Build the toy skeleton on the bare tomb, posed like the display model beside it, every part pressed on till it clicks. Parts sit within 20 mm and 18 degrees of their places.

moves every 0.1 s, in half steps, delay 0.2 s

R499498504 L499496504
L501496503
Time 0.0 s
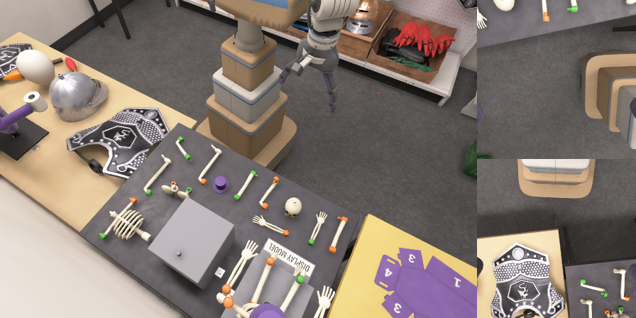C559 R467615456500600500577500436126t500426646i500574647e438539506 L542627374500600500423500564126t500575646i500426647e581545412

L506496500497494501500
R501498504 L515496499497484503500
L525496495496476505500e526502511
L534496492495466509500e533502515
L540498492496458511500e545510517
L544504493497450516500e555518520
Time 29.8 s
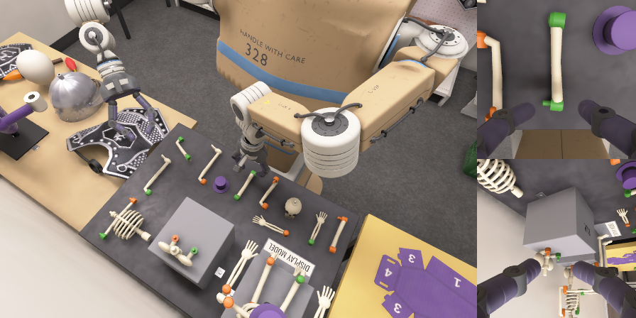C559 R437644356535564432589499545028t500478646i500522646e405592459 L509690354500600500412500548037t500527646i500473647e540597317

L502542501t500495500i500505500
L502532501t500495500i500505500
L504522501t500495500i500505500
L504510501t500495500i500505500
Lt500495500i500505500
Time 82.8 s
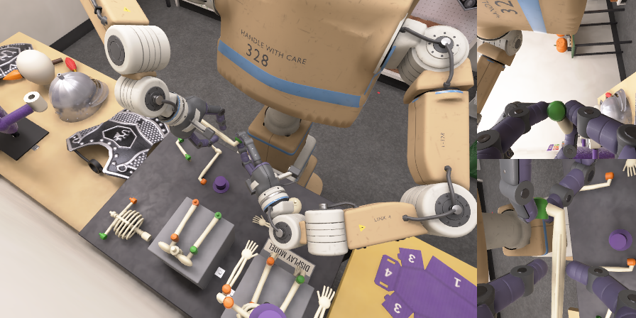C559 R487635350547584529444553436018t500483646i500517646e435560385 L501635343457499590497600499010t500514646i500487646e589618297

R492484498e512482502
R483470493e517470507
R476464482502510501500e515476507
R473470472504524499500e503492503 L501498504
R469486471508538501500 L496502507492500506500
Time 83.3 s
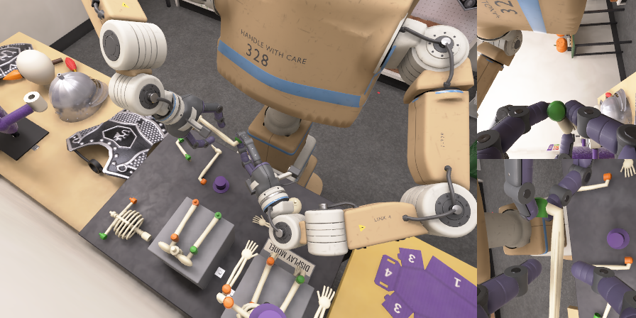C559 R485632349547584528444553436026t500479646i500521646e437557386 L501635343457499590497600499010t500514646i500487646e589618297

R468504475513550500500 L491506510483500513500
R466514481515558499500 L487508513475502519500
R466518487517560499500 L484510516467504525500
R466520493520560498500 L484516518460506531500
R466518495520558498500 L484520516455510536500
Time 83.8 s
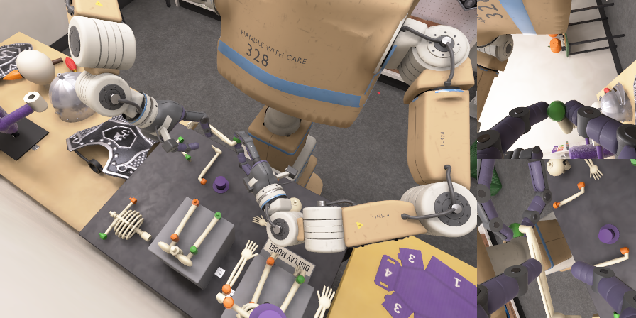C559 R477630341556581517425558467026t500479646i500521646e431560389 L499637345457506590489599489010t500514646i500487646e587616296

R465520497520558496500 L483522513450512536500
R466520500521558494500 L484522512450514538500
R468518502521556494500 L487522506450516536500
R467518504523556493500 L491522503450520536500
R468518507524558491500 L492522499450522536500e472446501
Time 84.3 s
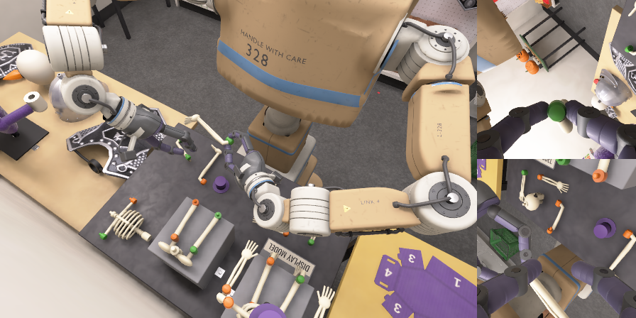C559 R468636338563578499424561523026t500479646i500521646e418571397 L494643348460530587455576453010t500514646i500487646e581606295

R470516507522556490500 L492522498452524533500e471446505
R468516507521556488500 L496522494450526532500
R470514509521556488500 L497520491452526531500
R468512513523556487500 L496518486452530531500
R470512514521556486500 L497516482451532528500
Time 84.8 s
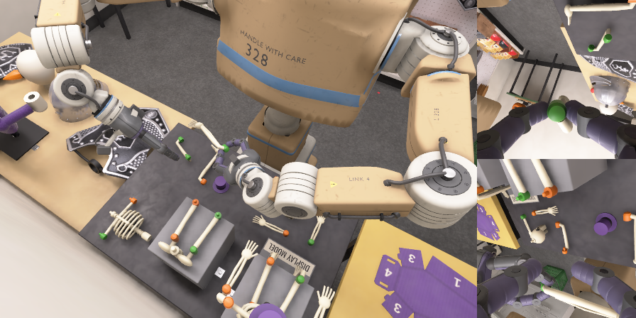C559 R458641339564574481455557569026t500479646i500521646e408582409 L492651347464555575425530441010t500514646i500487646e574593295

R470510514520556483500 L499516479452534526500
R471508518520556483500 L499514477452536524500
R470508520521556481500 L500512475452538524500
R472506520519556481500 L500510473453538523500
R474502523517554480500 L499506470454538519500
